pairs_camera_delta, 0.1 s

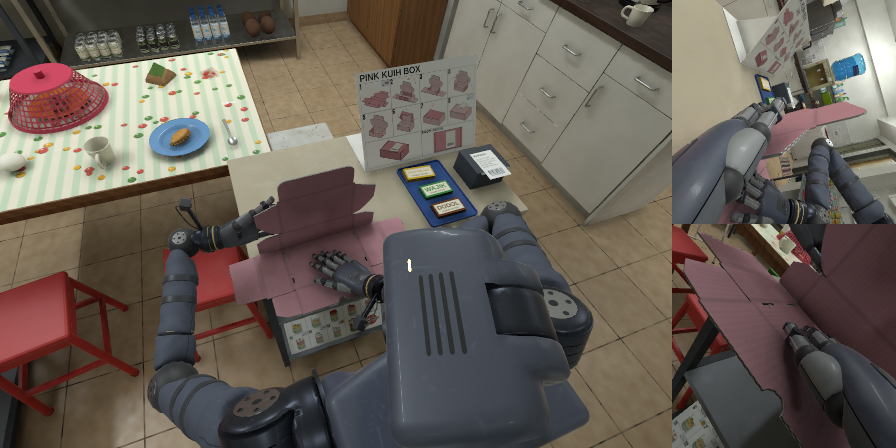R 9 176 937, -22 43 87, -72 -68 16, 31, tips 55 104 74, 27 144 96, 4 155 99, -17 145 96, -40 123 85. L -139 14 810, 90 19 -40, -43 53 -73, 30, tips 57 -103 74, 26 -143 97, 5 -153 102, -18 -145 98, -40 -123 85. Base. Camera 1596, 3 -60 -80

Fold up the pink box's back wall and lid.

R: position x=+3 y=+8 z=+8 rotation rx=-2.6 ry=+2.4 rz=-1.7 grip=-15 thumb thumb_x=+1 thumb_y=+0 thumb_z=+0 index index_x=-1 index_y=-6 index_z=+7 middle middle_x=+2 middle_y=-14 middle_z=+14 ring ring_x=+0 ring_y=-7 ring_z=+7 little little_x=+0 little_y=-1 little_z=+1 | L: position x=+11 y=+37 z=-5 rotation rx=+11.9 ry=-4.4 rz=+5.0 thumb thumb_x=-1 thumb_y=-1 thumb_z=+0 index index_x=+1 index_y=+1 index_z=+1 middle middle_x=+0 middle_y=+0 middle_z=+1 ring ring_x=+0 ring_y=+0 ring_z=+0 little little_x=-1 little_y=+2 little_z=+2 | base forward=+0 left=+0 turn_left=+0.0
